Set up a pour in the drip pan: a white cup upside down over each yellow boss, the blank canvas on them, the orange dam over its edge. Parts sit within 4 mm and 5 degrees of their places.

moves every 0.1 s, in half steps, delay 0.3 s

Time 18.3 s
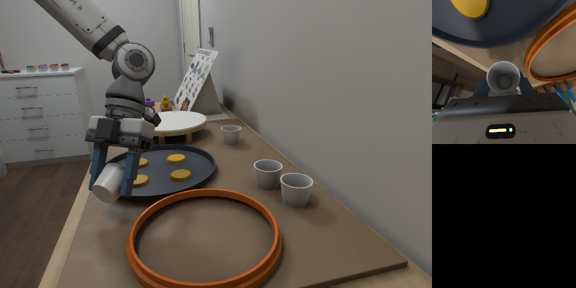C521 R452562354483585450595500467056e393449380

R498518499499498502500
hold
R499500502500500500500
hold
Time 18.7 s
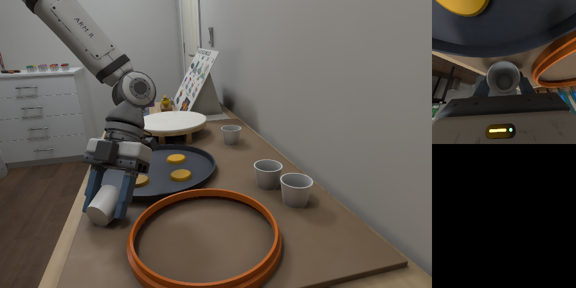C521 R450571351482580443595500469056e399454381

R500500500500500500514
hold
hold
hold
R500498500503500500500
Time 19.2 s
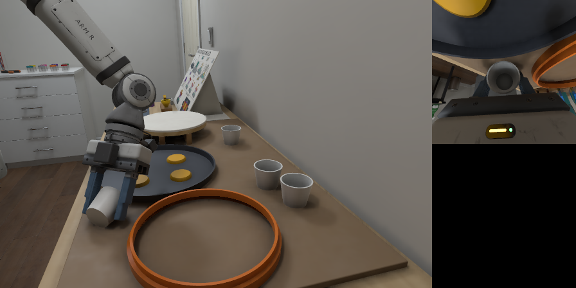C521 R450571352482580443595500470057e399454381

R499500502512500497500
R500502503523500492500
R500502503530500489500
R500502503534500490500
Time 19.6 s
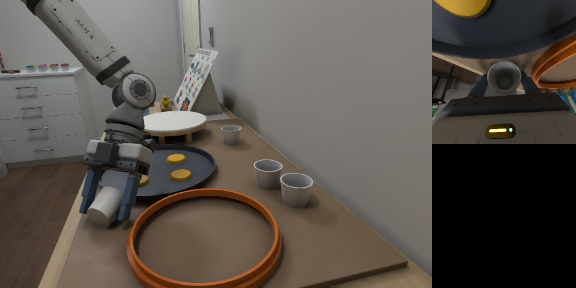C521 R450571352482581444595500470070e399454381

R500500503535500488500
R499500504537500487500
R501500506537500487500
R501502506537500490500
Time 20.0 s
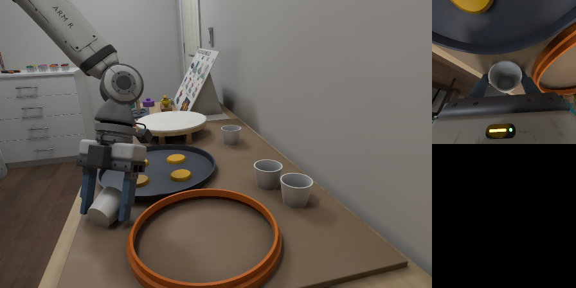C521 R450572352488592462595500470070e394449376

R501502506537500490500
R499500504535500488500
R499498504535500488500
R501498506537500490500
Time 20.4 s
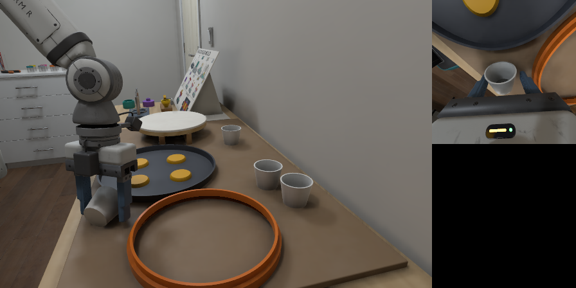C521 R450572354497600492595500470070e389445367

R502500504537500490500
R502500504535500488500
R501498506537500487500
R501498506537500487500
